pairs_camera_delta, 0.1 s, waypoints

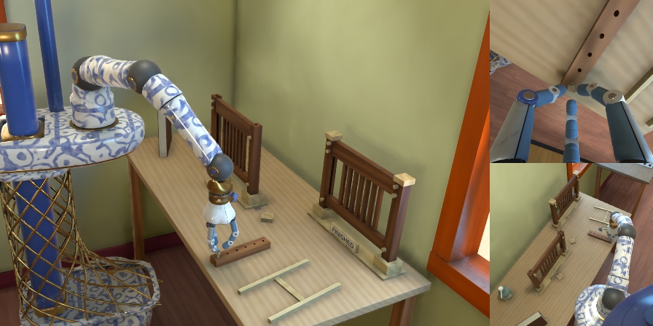R -77 238 1494, -4 90 44, 55 38 -74, 21, tips 0 -19 146, 16 9 146, -16 10 147. Base. Camera 1635, 4 -90 -44

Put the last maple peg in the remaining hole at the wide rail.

position x=+0 y=+19 z=+10 rotation rx=-0.1 ry=-0.1 rz=+0.1 grip=-1 thumb thumb_x=+0 thumb_y=+0 thumb_z=+0 index index_x=+0 index_y=+0 index_z=+0 middle middle_x=+0 middle_y=+0 middle_z=+0 | base forward=+0 left=+0 turn_left=+0.0
